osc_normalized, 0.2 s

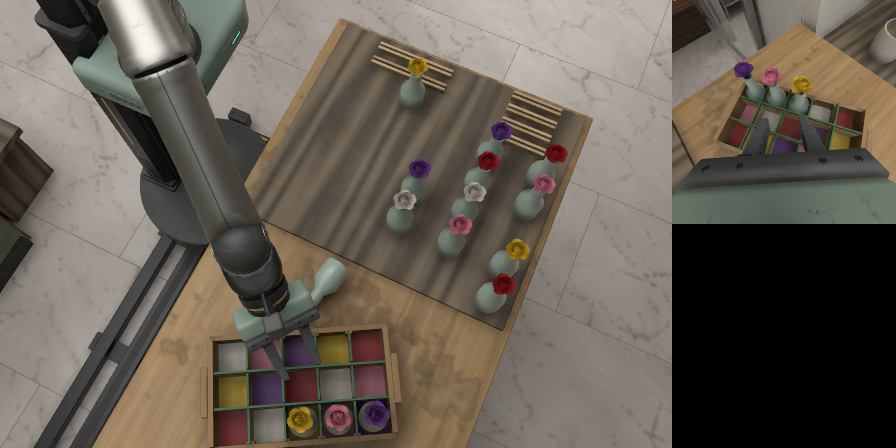R 565 -439 1004, 53 -42 -74, -61 -79 0, 42. Base. Camera 665 -517 1946, -14 30 -94, 91 42 0

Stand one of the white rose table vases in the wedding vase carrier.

[-0.046, 0.286, 0.058, 0.010, 0.001, 0.195, 0.24, 0.000, 0.000, 0.000]
